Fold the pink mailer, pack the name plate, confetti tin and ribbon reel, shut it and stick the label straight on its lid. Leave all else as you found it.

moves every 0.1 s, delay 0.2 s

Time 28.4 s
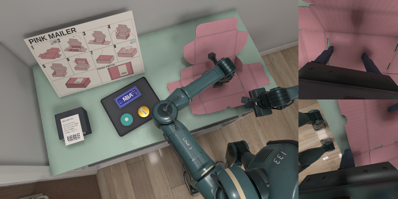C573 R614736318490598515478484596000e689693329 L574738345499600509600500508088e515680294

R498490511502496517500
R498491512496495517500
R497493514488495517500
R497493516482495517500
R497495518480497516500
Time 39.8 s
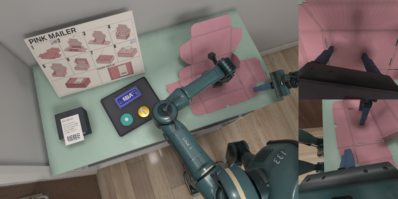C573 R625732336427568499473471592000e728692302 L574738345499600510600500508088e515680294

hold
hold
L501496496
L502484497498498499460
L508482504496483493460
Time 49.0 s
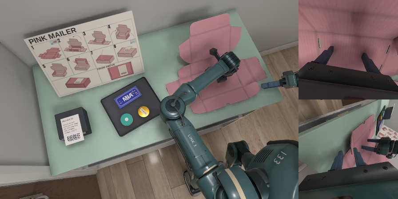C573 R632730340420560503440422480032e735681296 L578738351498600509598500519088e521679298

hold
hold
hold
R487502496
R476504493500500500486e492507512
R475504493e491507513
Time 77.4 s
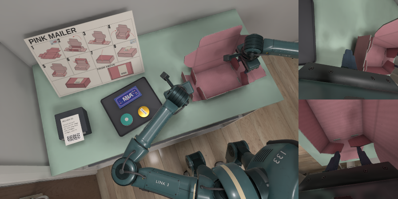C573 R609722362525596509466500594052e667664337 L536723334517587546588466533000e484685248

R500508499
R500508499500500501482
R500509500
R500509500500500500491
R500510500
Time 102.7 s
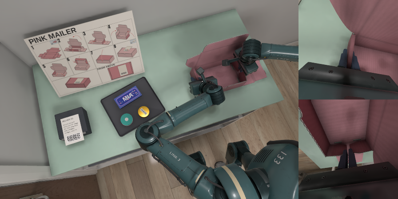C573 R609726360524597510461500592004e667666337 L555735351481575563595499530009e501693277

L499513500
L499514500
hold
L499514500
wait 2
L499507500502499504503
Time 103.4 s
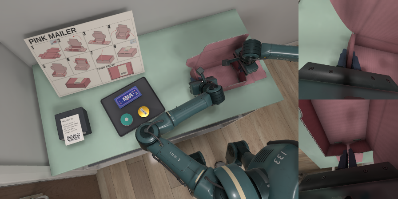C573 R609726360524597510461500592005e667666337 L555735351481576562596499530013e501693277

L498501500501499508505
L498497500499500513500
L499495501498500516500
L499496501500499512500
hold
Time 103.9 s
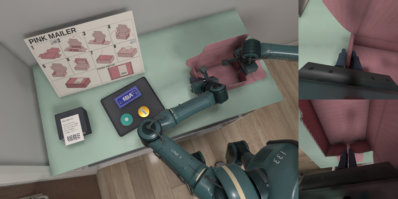C573 R608726360524597510461500592005e667666337 L555734350473576559595512529018e503692280

hold
L500500500500500501500
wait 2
L499505500
L499510500
L499512500
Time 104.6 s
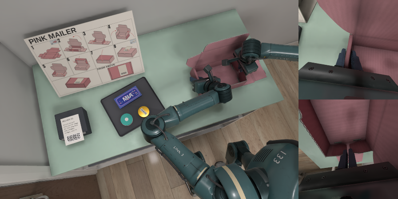C573 R608726360524597510461500592005e667666337 L555733351467573559594519529018e506691283

L499515500
L499516500
hold
hold
hold
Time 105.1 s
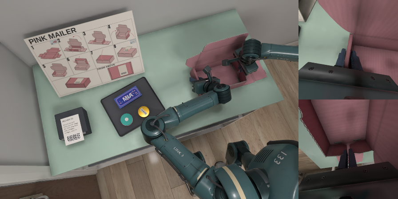C573 R608726360524597510461500592004e667666337 L555734351467573560594518529019e506691283

R500504501 L499505501e502506499
R500505501 L499498501501500502494
R500506501 L499497501
L498497501
hold
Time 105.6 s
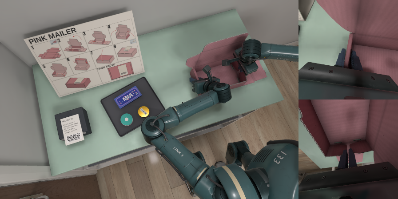C573 R609726360524597510461500592005e667666337 L555735350467575558594518529019e506692282

hold
hold
L497505501502500502507
L497510501
L497512501
L497514501
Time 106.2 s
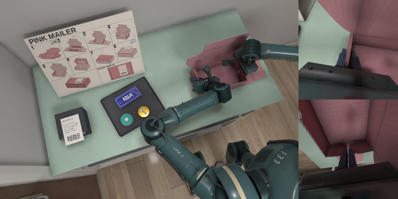C573 R608726360524597510461500592004e667666337 L555734350469575559594517529017e505692282

R500505501 L497515501
hold
hold
L497507501501499501510
L498500501502499497503
L500497502505499491500
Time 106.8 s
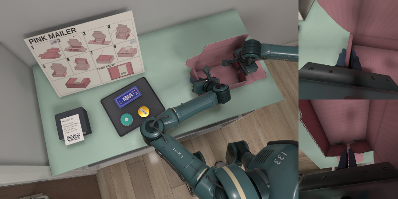C573 R608726360524597510461500592004e667666337 L555735350469574559594516529017e505692282

L501497503507500487500
L501498502505500491500
L500500501
L500504501
L499508500500500500500
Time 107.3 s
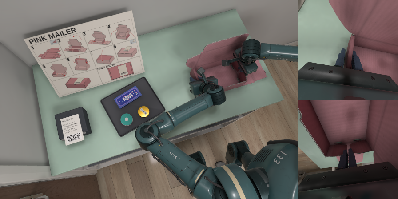C573 R608726360524597510461500592004e667666337 L555733351480575564595500530020e501693277

L499508500
hold
hold
hold
L499506501500500501491
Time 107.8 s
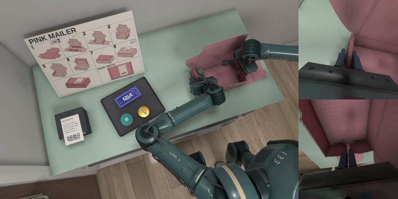C573 R608726360524597510461500592004e667666337 L555734351480575564595499530020e501693277

hold
hold
hold
hold
L498506500501500501497
hold
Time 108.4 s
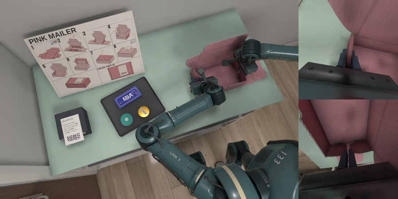C573 R608726360524597510461500592004e667666337 L556734351481575563595499530013e501693277

hold
R500503501 L499504501
L499503501
hold
R500501501500500500500 L500501501500500500503
hold
L500501501500500500497
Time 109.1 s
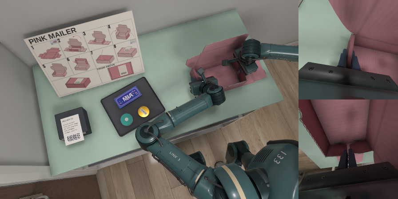C573 R608726360524597510461500592004e667666337 L555734351481575563595499530010e501693277

hold
hold
R500497500 L499500501501501501500
R500493500499502502500 L498498501502501502500
R501489500498504507500
R502486501496505513500 L499499501501500501495
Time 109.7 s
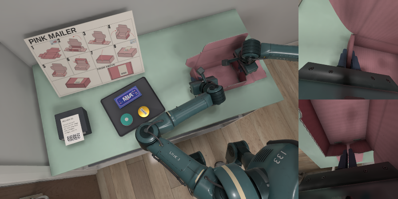C573 R608725360524596510461500592005e667665337 L555734351481575563595499530011e501693277

R503484501494506516500 L500500501501500501495
R503485501494506516500 L500500500501500501495
R501491501497503510500
hold
hold
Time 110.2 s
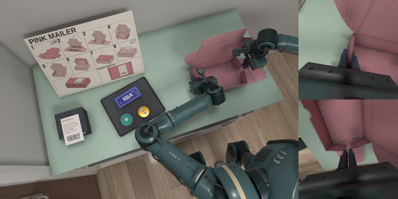C573 R609718360503600501470500595005e678665336 L555733351480574565596500529009e501693277

hold
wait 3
R501501499
hold
hold
hold
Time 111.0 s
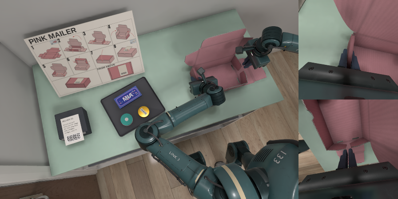C573 R609717360500600500470500595005e680665336 L555733351480574564596500529008e501693277

L500501500500500500510
L500501500500500500506
hold
L499500501500500501500
L500502501
L500506501
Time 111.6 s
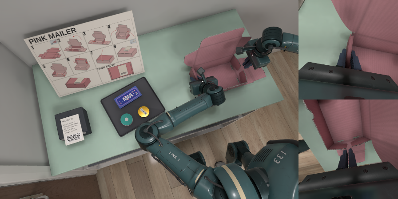C573 R610717360500600500470500595005e680665336 L555734351481574564596500529015e501693277

L500510501
L500513501
L500514500
R500501501499500500500
hold
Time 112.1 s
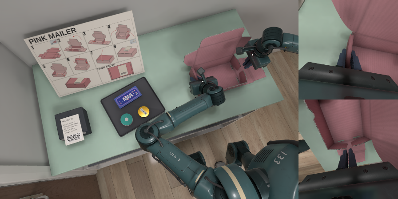C573 R610717360500600501470499595005e680665336 L555734351480574565596500529015e501693277

hold
L499511501
hold
hold
L499511501502501501493
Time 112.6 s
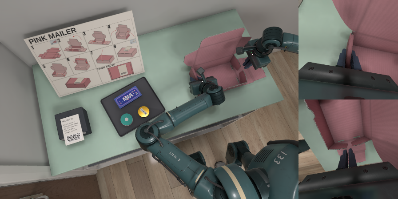C573 R610717360500600500470500595005e680666336 L555735351480575563596500530015e501693277

hold
L499511501
hold
hold
hold
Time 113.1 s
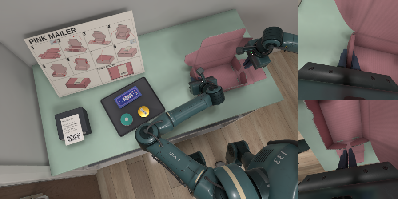C573 R610717360500600500470500595005e680666336 L555735351481575563596499529010e501693277

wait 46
L499511501502500502504
hold
hold
hold
L499512501
L499514501502500501497
L499515501
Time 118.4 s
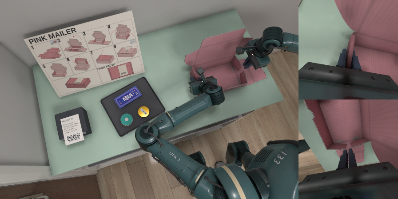C573 R610717360500600500470500595005e680666336 L555735351481575564596500529014e501693277

hold
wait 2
L499509501
L499503501502500502500
L499499501
L500496501
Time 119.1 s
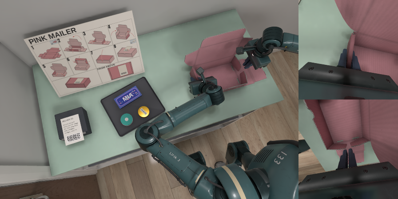C573 R610717360500600500470500595005e680666336 L555735351482575563596499529011e501693277

L500496501
L500498501502500501503
hold
hold
L500500500500500500500
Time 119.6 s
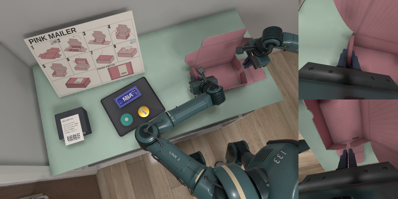C573 R610717360500600500470500595005e680666336 L555733351481574564596500528014e501693277

hold
L500500500500500500494
hold
hold
hold
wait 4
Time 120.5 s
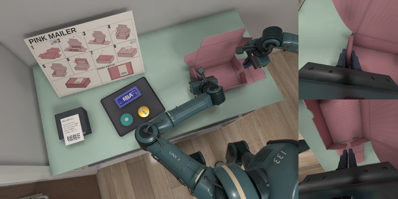C573 R610717360500600500470500595005e680666336 L555733351481574564596500528010e501693277

hold
hold
hold
L500500500501500500503
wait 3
L500500500500500501503
hold
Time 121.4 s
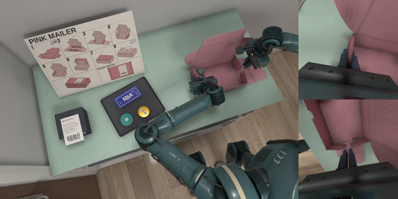C573 R610717360500600500470500595005e680666336 L555733351481574565596500528009e501693276

L500500501500500500497
L500500501500500500497
L499500500
hold
hold
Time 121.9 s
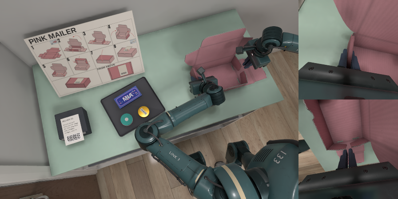C573 R610717360500600500470500595005e680666336 L555733351481574565596500528009e501693277

L500503500
L500506500
L500509500
L500511500
L500511500
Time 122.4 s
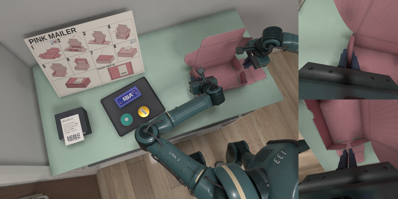C573 R610717360500600500470500595005e680665336 L555734351481574565596500528009e501693276

hold
hold
L500510500
hold
hold
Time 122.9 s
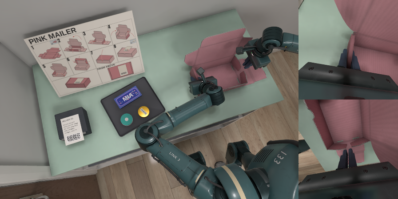C573 R610717360500600500470500595005e680666336 L555734351481574564596500529009e501693277

hold
L500512500
L500514500
L499516500
L499516500
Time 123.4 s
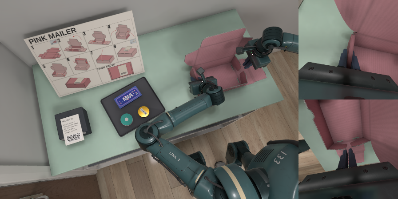C573 R610717360500600500470500595005e680666336 L555734351481574564596500529010e501693277

L499516500
hold
hold
hold
hold
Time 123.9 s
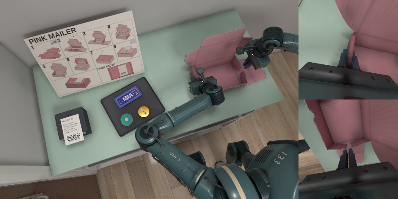C573 R610717360500600500470500595005e680666336 L555735351481575564596500529010e501693277

hold
hold
hold
hold
hold
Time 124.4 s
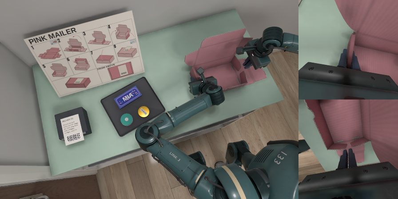C573 R610717359500600500470500595005e680666336 L555735351481575564596500529010e501693277

hold
L498515500500501506512
L497515500499501511520
R499501502 L496515500499501513500
L497515500499500512500
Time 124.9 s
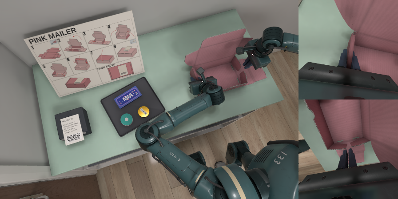C573 R610717359500600500470500595005e680666336 L555735351481575563596500529010e502693277

L497516500500499510500
L499517501501499506500
hold
L500517501
hold
